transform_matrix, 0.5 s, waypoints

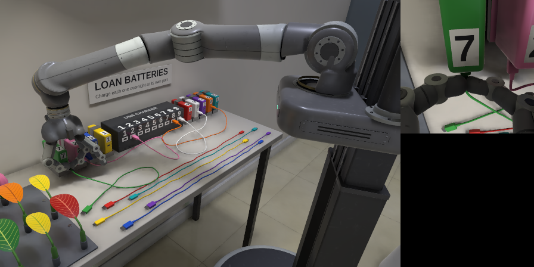R 750 146 50, -7 0 -100, -55 -83 4, 0, tips 0 -12 159, 30 95 177, 0 7 162, -30 94 176. Base. Camera 224 848 608, 16 -88 -46, -97 -22 8
matrix: 0.829 -0.554 -0.069 0.750 -0.556 -0.831 -0.001 0.146 -0.057 0.039 -0.998 0.050; gripper: 0.000; thumb: 0.000 -0.012 0.159; index: 0.030 0.095 0.177; middle: 0.000 0.007 0.162; ring: -0.030 0.094 0.176
base: 0.000 0.000 0.000

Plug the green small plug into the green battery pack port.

matrix: 0.843 -0.535 -0.062 0.749 -0.536 -0.844 -0.003 0.143 -0.051 0.036 -0.998 0.051; thumb: 0.000 0.012 0.140; index: 0.030 0.096 0.176; middle: 0.000 -0.030 0.129
base: 0.000 0.000 -0.002
